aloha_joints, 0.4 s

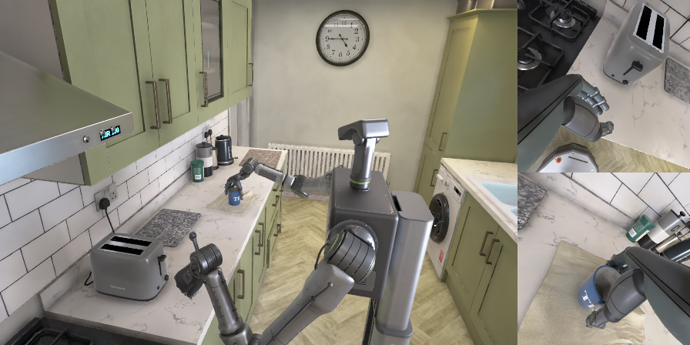R joints 29 55 69 40 -69 16, 701 -708 969, 0 0 -100, 91 -42 0, 104, tips 17 -5 148, 25 116 149, 4 116 149, -15 117 145, -33 116 126. L joints 29 13 126 37 -115 89, 584 135 1056, 0 -79 -61, -74 -41 53, 25, tips 18 -35 148, 25 -77 149, 5 -77 149, -15 -77 144, -33 -80 130. Torso joints 796. Camera 172 999 1828, 20 -91 -37, -97 -22 2
[0.507, 0.229, 2.202, 0.651, -2.015, 1.547, 0.22, 0.018, -0.035, 0.148, 0.025, -0.077, 0.149, 0.005, -0.077, 0.149, -0.015, -0.077, 0.144, -0.033, -0.080, 0.130, 0.507, 0.958, 1.196, 0.700, -1.203, 0.284, 0.91, 0.017, -0.005, 0.148, 0.025, 0.116, 0.149, 0.004, 0.116, 0.149, -0.015, 0.117, 0.145, -0.033, 0.116, 0.126, 0.796]

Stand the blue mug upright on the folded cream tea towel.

[0.507, 0.230, 2.203, 0.651, -2.015, 1.548, 0.22, 0.018, -0.034, 0.148, 0.025, -0.077, 0.149, 0.005, -0.077, 0.149, -0.015, -0.077, 0.144, -0.033, -0.079, 0.130, 0.550, 1.031, 1.274, 0.749, -1.318, 0.321, 0.91, 0.018, -0.004, 0.148, 0.025, 0.116, 0.149, 0.005, 0.116, 0.149, -0.015, 0.117, 0.145, -0.033, 0.117, 0.126, 0.796]
